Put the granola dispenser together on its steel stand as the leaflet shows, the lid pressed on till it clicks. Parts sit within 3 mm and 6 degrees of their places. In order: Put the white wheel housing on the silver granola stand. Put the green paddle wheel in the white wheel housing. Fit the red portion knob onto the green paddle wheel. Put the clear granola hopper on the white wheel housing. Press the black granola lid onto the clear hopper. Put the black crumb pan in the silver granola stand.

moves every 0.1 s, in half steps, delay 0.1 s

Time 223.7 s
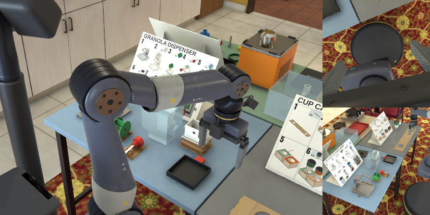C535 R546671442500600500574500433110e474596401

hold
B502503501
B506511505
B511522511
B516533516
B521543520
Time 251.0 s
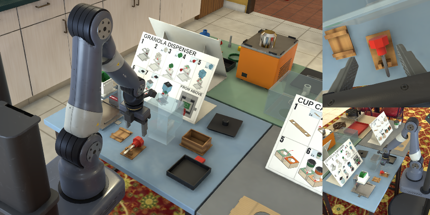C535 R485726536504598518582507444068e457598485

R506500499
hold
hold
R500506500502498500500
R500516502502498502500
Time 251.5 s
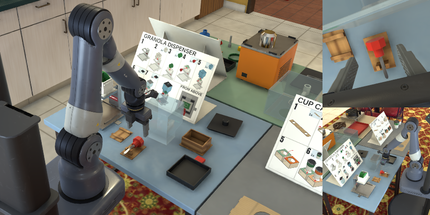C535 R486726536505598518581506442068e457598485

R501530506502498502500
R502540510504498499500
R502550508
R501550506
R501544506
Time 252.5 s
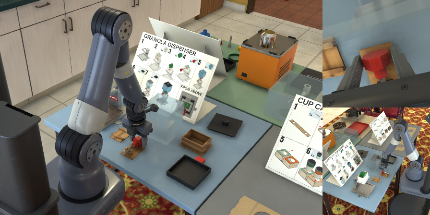C535 R487743539504598520582508444044e469606503

R500500498500500500490
R500500500500500500490
R500500500500500500490
hold
hold
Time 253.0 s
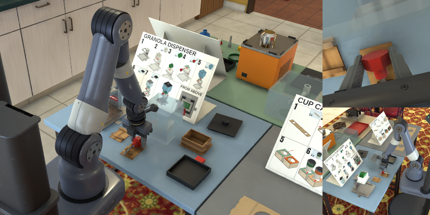C535 R487743539504598520582508444043e469606503

hold
R500490500500498500500
R496480501500494500500
R489466506500486500500
R482456512500476500500
R475450517500464498500
R470450521500454498500
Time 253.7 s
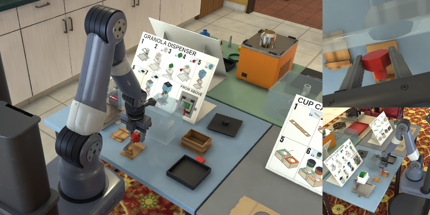C535 R484736540502598520588508453043e464603497

R468452523500450500500
R466452523500448500500
R466452523500448500500
R468456521500448500500
R470456523500448500500
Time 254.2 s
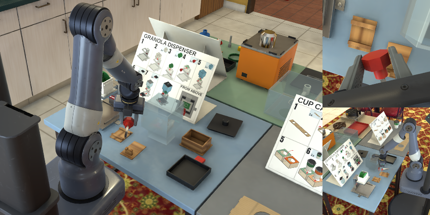C535 R475723546494598519600506497043e456599489

R470456523500448498500
R470458521500448498500
R469460519500448500500
R470458521500446500500
R470460521500446500500
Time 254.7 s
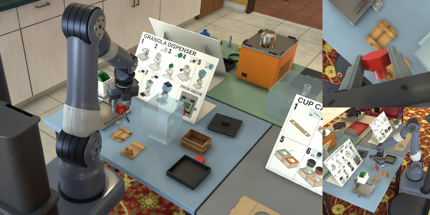C535 R467712552487598514589505545043e452598485

R470462521500446500500
R470464521502446500500
R471466518502448500500
R473466518500450500500
R472468520500450500500
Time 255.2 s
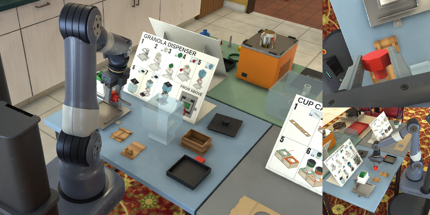C535 R459702558483598507556504582043e450598486

R472468520502448500500
R471470518502446500500
R471470518502446500500
R472472520502448500500
R472474520502448500500
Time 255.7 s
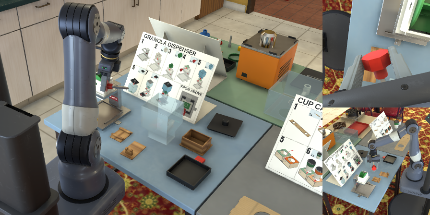C535 R451693563482598499510503599043e449598489

R472478520500448502500
R472480520500448502500
R472482520502448500500
R472484520502448500500
R470490521502448502500
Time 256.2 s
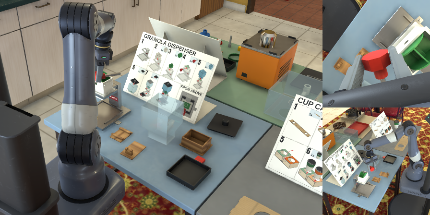C535 R443688569484598492462502592043e447600495

R470496521502450502500
R473500518500456502500
R477504517500460502500
R484506513502472502500
R491504506502484500500
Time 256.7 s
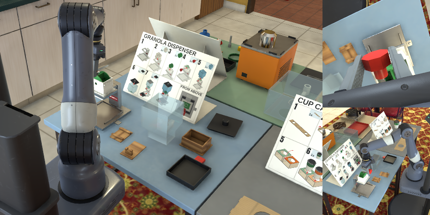C535 R435687575488598486425500567043e444603503

R496500501500492500500
hold
hold
hold
hold
R494502489
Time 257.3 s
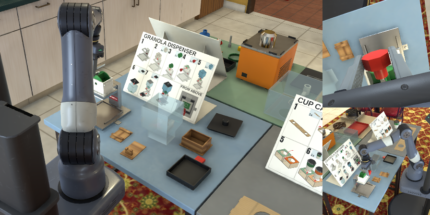C535 R433688576489598486421500561043e444604504

R485504477
R473508461502500500500
R467514452
R467522450
R471532457
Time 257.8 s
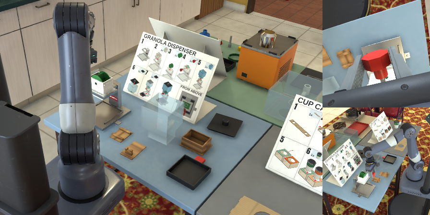C535 R427691567490599487421500561043e442601498

R476540464
R482544473
R493540485
R499534496
R505526505
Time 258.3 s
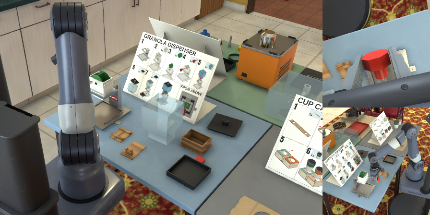C535 R422702561489599487421500561043e441601497

R510518508
R513506512
R515500515
R516498517
R516498519
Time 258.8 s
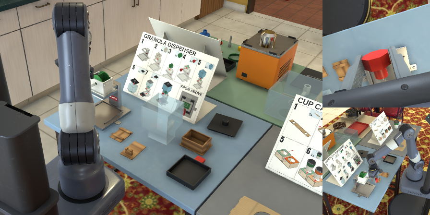C535 R425705564489599487421500561043e441602501

R519498521
R521500524
R522500526
R520498526
R521498524
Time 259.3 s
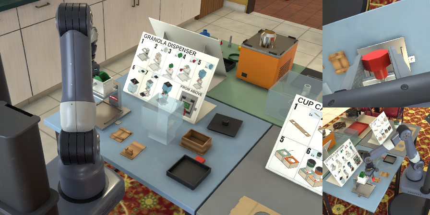C535 R430705571489599487421500561043e442604506

R519498521
R516498519
R515500515
R510498510
R507498505
